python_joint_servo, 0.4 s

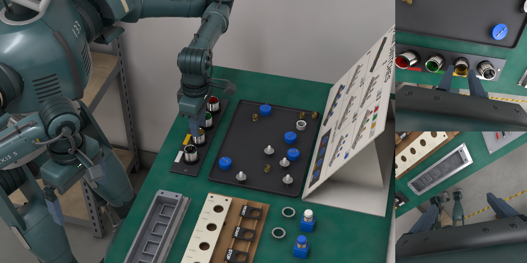R joints 107 59 -84 116 108 -104 60, 379 -243 240, 0 0 -100, 0 -100 0, 110. L joints 62 55 -69 130 76 -98 83, 343 201 58, 1 1 -100, 21 -98 0, 32. Torso joints 389. Base. Camera 1076 -783 1195, -44 58 -68, 82 57 -4
right.servo_j([1.874, 1.029, -1.470, 2.029, 1.879, -1.820, 1.048])
right.gripper.move(0.110)
left.servo_j([1.080, 0.968, -1.200, 2.263, 1.322, -1.711, 1.442])
left.gripper.move(0.032)
torso.move(0.389)
base.move(0.000, 0.000, 0.000)

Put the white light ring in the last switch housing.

right.servo_j([1.875, 1.029, -1.469, 2.029, 1.880, -1.820, 1.047])
left.servo_j([1.132, 1.018, -1.200, 2.160, 1.365, -1.687, 1.229])
left.gripper.move(0.036)
